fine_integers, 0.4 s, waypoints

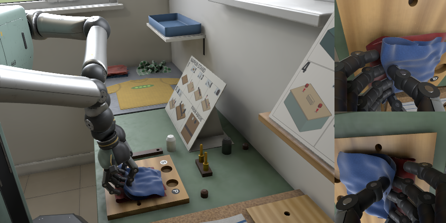R 498 -314 74, 19 3 -98, -96 -21 -19, 0, tips 0 -10 145, 23 28 145, 0 8 148, -23 -1 146. L 479 -231 74, 23 -22 -95, 96 23 18, 1, tips 0 5 144, 23 -25 146, 0 -13 147, -23 -1 147. Base. Camera 635 -1060 662, 0 90 -43, 100 -3 -6
49809,-31376,7448,-23320,18739,-1942,0,0,-966,14451,2303,2761,14542,0,780,14803,-2303,-131,14560,47914,-23127,7416,17678,21937,-417,58,0,478,14447,2303,-2482,14576,0,-1350,14703,-2303,-84,14690,0,0,0

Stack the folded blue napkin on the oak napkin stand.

48572,-31718,6193,-23121,18737,-2118,0,0,104,13949,2303,2729,14535,0,-179,14350,-2303,-496,14389,46554,-23207,6179,17595,21883,-45,0,0,-462,14026,2303,-2469,14580,0,-532,14404,-2303,576,14363,13,-14,-1
